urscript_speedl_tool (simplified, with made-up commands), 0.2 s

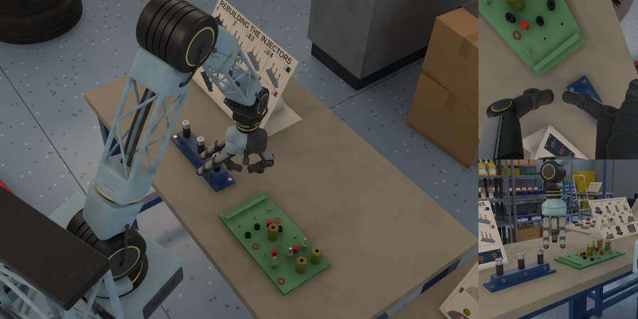R 19 1328 1155, -2 100 0, -100 -2 8, 13, tips 0 -19 158, 30 125 157, 0 17 160, -30 124 158. Camera 1434, 0 74 67, 100 0 0

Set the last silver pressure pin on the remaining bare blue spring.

speedl(in_tool([0.154, -0.195, 0.029, -0.02, -0.03, 0.69]), a=5)
rq_move(233)
set_thumb([0.000, 0.000, 0.000])
set_index([0.000, 0.000, 0.000])
set_middle([0.000, 0.000, 0.000])
set_ring([0.000, 0.000, 0.000])
